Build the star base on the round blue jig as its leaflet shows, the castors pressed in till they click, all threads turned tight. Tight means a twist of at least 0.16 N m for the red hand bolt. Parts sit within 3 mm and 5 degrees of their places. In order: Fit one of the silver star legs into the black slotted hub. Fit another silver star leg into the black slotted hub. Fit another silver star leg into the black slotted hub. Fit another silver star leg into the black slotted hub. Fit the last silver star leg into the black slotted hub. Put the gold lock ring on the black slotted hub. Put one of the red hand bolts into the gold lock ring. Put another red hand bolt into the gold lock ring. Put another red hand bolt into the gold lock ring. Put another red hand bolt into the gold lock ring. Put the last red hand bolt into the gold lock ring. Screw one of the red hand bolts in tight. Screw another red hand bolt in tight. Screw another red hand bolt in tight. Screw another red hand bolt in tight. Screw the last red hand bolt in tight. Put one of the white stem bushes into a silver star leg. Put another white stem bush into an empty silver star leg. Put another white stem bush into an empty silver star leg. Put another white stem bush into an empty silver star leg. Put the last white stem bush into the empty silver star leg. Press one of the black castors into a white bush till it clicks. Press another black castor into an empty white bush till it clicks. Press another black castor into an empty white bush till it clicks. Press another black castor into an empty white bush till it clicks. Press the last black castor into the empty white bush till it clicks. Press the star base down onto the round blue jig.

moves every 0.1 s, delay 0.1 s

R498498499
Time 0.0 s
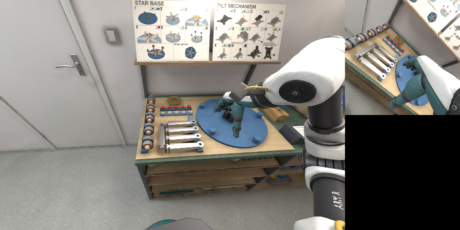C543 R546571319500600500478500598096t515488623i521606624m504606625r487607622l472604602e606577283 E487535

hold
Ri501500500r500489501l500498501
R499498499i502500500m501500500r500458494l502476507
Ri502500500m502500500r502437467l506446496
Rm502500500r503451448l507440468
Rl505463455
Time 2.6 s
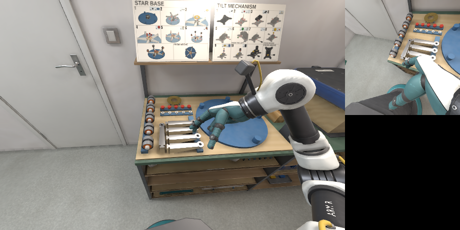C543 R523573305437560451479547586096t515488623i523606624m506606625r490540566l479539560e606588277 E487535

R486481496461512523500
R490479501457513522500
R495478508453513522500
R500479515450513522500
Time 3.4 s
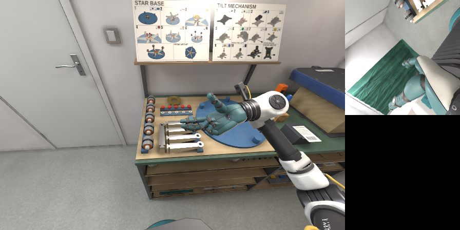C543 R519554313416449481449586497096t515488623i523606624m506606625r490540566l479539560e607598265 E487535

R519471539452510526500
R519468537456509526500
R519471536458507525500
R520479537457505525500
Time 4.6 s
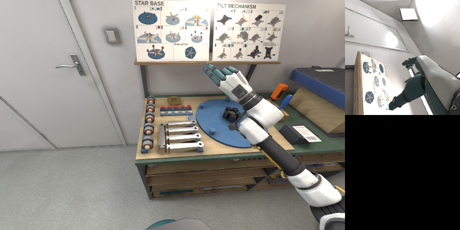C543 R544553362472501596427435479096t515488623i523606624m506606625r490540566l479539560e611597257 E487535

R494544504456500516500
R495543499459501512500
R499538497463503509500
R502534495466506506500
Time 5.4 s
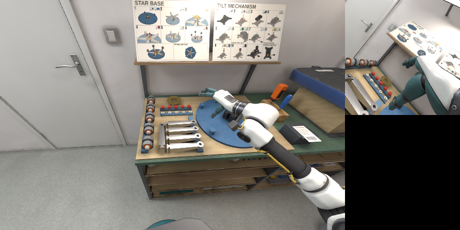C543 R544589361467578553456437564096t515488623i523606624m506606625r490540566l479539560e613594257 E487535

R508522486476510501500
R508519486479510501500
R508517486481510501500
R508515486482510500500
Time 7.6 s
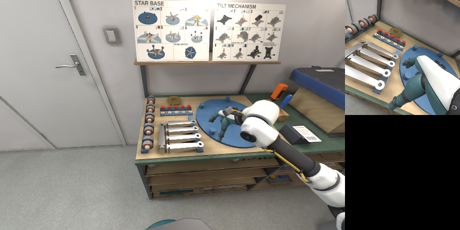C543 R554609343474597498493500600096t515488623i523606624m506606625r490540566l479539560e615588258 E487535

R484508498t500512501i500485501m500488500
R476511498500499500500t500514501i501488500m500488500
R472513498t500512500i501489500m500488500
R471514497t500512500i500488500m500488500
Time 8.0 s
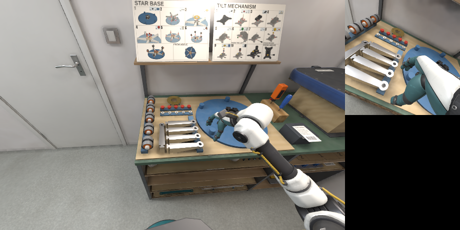C543 R549612343474596498493500600077t515500624i523591625m506594625r490540566l479539560e602607261 E487535

R469516496500499500500t500512500i500488500m500488500
R467517495t500511500i500494500m500488500
R464519495500499499500t500509500i500495500m500495500
R460521495500499499500t500502500i500496500m500495500
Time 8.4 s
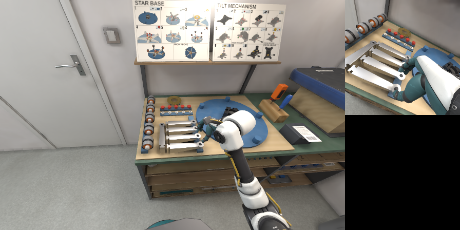C543 R538619342474596498491500600048t515515625i524577625m506579625r490540566l479539560e571627263 E487535

R456524494t500503500m500497500
R462522494500499500500t500505499i500497499m500496499l500500499
R476515496t500501500i500499500m500499500
R492506498t500501500
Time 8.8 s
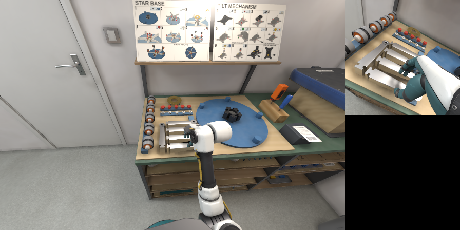C543 R522629340474597497490501599038t515520624i524573625m506574625r490540566l478539560e536634257 E487535

R499501499t500499500i500501500
Rl501500501
hold
hold
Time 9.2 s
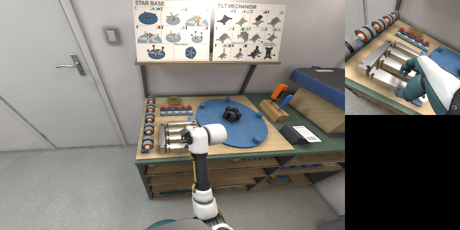C543 R520631340474597497490500599038t515521624i524573625m506574625r490540566l479539559e533634256 E487535

hold
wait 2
R500498499
hold
hold
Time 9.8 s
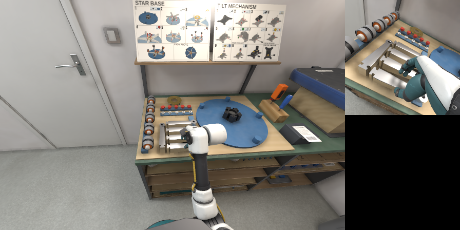C543 R520631340474597497490500599038t515520624i524573625m506574625r490540566l479539560e533634256 E487535

R499499498500500502500
R499499498500500504500
R499500499499500509500
R499501499499500513500
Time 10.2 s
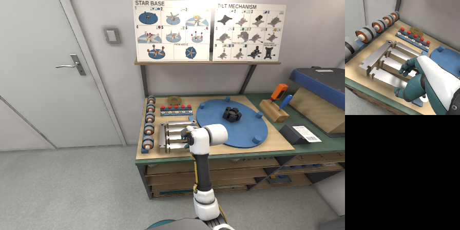C543 R520631340472596497490500599038t515520624i524573625m506574625r490540566l479539560e535634255 E487535

R499502499499500512500
R499501499499500510500
hold
hold
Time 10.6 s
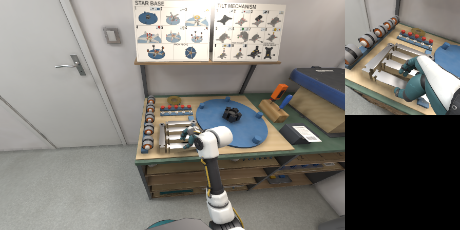C543 R519632340457590495490500599038t515520624i524573625m506574625r490540566l479539560e548635253 E487535

hold
hold
hold
R499504498500499501500
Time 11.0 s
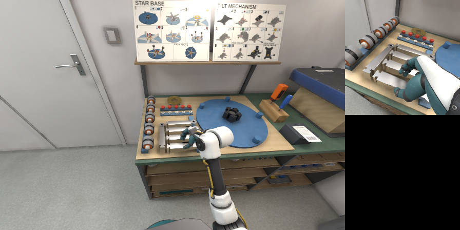C543 R519632340456589495490500599038t515520624i524573625m506574625r490540566l479539560e550635253 E487535

R499510498500499502500
R499515499500500502500
R499514500501500501500
R499513499
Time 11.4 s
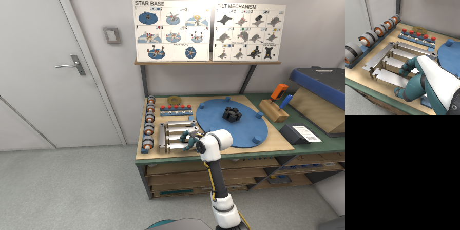C542 R519637340453588495489500599038t515520624i524573625m506574625r490540566l479539560e552636250 E487535

R499512498500500500500
R499510499
hold
Rm500502500
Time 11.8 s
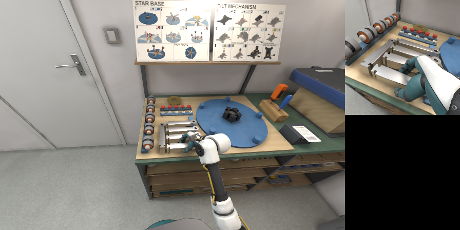C542 R519641340453588495489499599037t515520624i524573625m506572625r490540566l479539560e552636247 E487535

Rt500504500i500496500m500496500
hold
Rt500504500i500496500m500495500
Rt500503500i500496500m500495500
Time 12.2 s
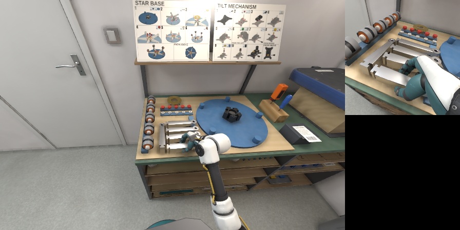C542 R519641340453588495489499599031t515524624i524570625m506569625r490540566l479539560e552636247 E487535

Rt500503500i500499500m500495500
R499498499t500505499i499499500m500498499l500500499
Rt501517496i499493499m500493497r500500498l500500498
Rt503528491i498487497m500488495r500500497l500500497
R499497499t503529489i499486496m499486494r500500497
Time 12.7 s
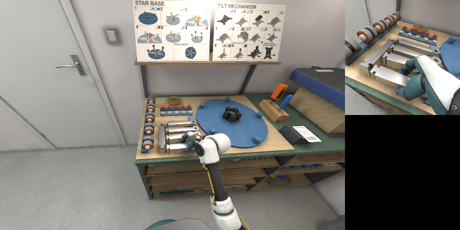C542 R518641340453588495489500599028t515525624i523568625m506567625r490540566l479539559e552636247 E487535

R499489499t503530489i498484495m499484494r500500497l501500497
R499478499r500500497
R500467500r500500497l501501498
R504463501500501500500r500500497l500500498
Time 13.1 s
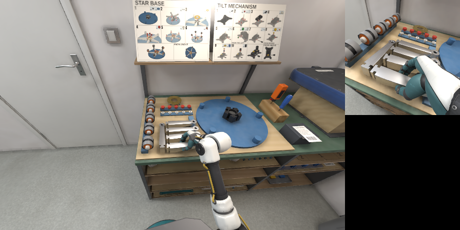C543 R518637339453588495489499599026t515527624i523568625m506567625r490540562l479539556e552636249 E487535

R516464505500506500500
R529470508500511500500r500501497l500500498
R542481512500515500500
R549489515500518500500
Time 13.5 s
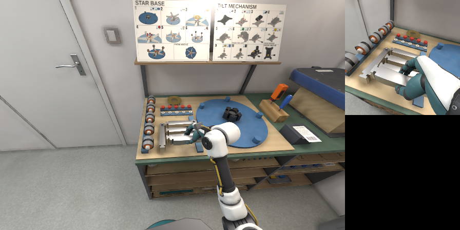C543 R525625342453588499497500600026t515527624i523568625m506567625r491540559l479539553e561633256 E487535

R553495516500520500500r499501499l500501499
R552495516500520500500
R551495516500519500500
R551495517500520500500r500502499l500501499
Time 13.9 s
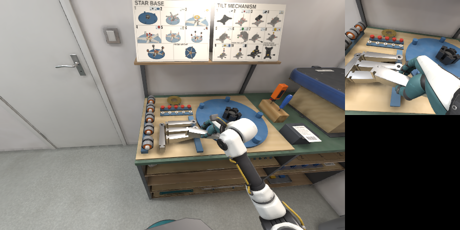C543 R546622349454588511523500597026t515527624i523568625m506567625r490541557l479540552e588621255 E487535

R552495517500520500500
R551495516501520500500
R551495516501520500500
R551495516500520500500
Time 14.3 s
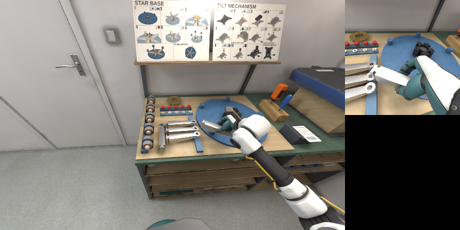C543 R567621356459588523549500587026t515527624i523568625m506567625r490543556l478541551e607604253 E487535

R551495517500520500500
R551495517500520499500
R551495517500520499500
R551494517500519500500
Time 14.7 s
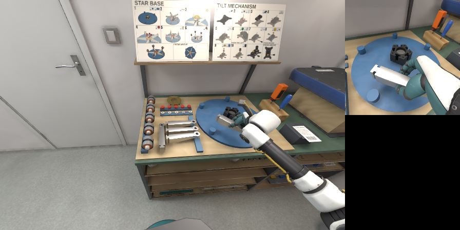C543 R589620364467588533571500570026t515527624i523568625m506567625r490543556l478541551e612595254 E487535

R551495516500519500500
R547496515500518499500
R535502511500514499500
R521506507500509499500
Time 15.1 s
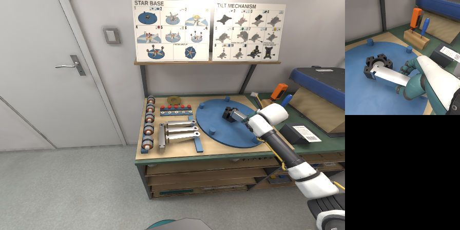C543 R610619371476588541587501549025t515527624i523568625m506567625r490543556l478541551e608598260 E487535

R509505502500505499500
hold
hold
hold
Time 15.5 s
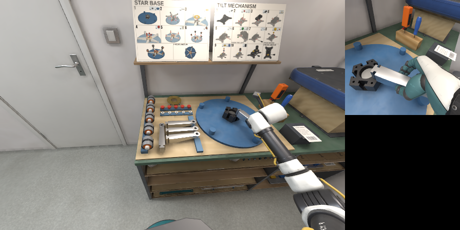C543 R616621373481588542591500541025t515527624i523568625m506567625r490543556l478541551e605601263 E487535

R499498499
hold
R499497500501500499500
R500497501
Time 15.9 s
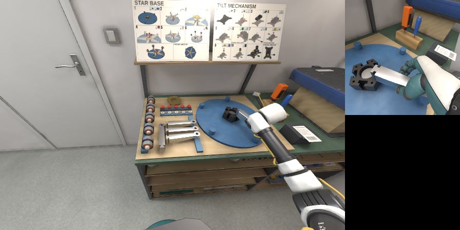C543 R616621373481588542591500541025t515527624i523568625m506567625r490543556l478541551e604602263 E487535

R500499500501500499500
R500501499
R499502499
R499502499
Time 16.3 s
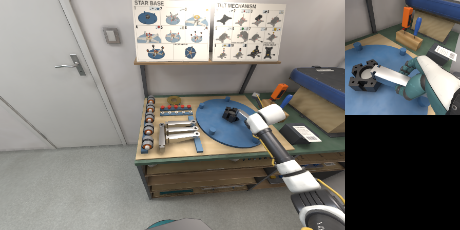C543 R616622374482588543591498541025t515527624i523568625m506567625r490543556l478541551e604603263 E487535

R499503499
R499504499
hold
R498500500
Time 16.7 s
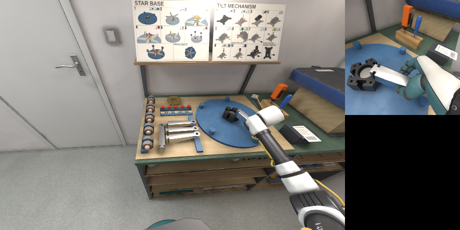C542 R617624374482588543591498541025t513527624i523567625m506567626r490543556l478541551e603604263 E487535

hold
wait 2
R498495500
R498492500
R498489500t506530489i499486496m499483493
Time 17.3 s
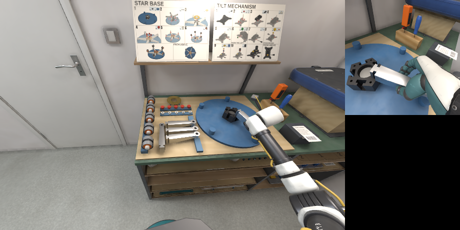C542 R616624374482588544591498541025t513527624i523567625m506567626r490543556l478541551e603604263 E487535

R499489499
R499492499
hold
hold
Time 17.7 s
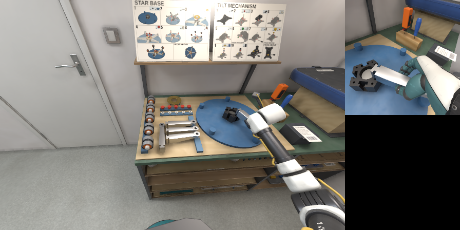C543 R616621374482588543591498541025t516526624i523568625m506566626r490543556l478541551e604602264 E487535

hold
hold
R500498498500499499500
R501500498
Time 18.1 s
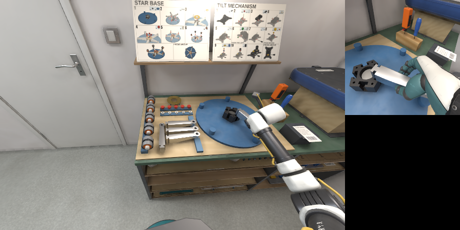C543 R616621374482588543591498541025t516526624i523568625m506566626r490543556l478541551e604602264 E487535

R501502498499499499500
R500503498
R499503499
R499503499t502530489
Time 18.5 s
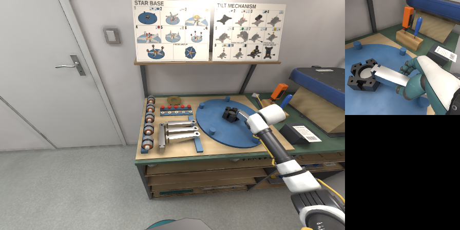C543 R617623374482589542590498542025t516526624i524568625m506566626r490543556l478541551e604603263 E487535

hold
R499499498
hold
hold
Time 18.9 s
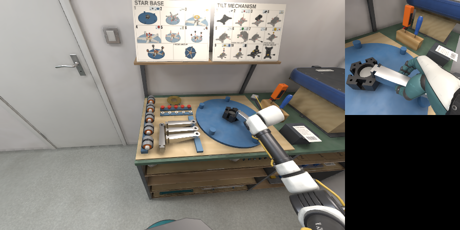C543 R617624374482589542590498543025t515526624i524567625m506566626r490543556l478541551e603603263 E487535

hold
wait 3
R500496498
hold
hold
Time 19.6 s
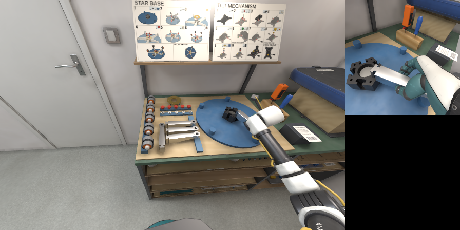C543 R617624373482589542590498543025t515526624i524567625m506566626r490543556l478541551e603603263 E487535

hold
R499500499497501498500
R498503499494501497500
R498508499493501497500
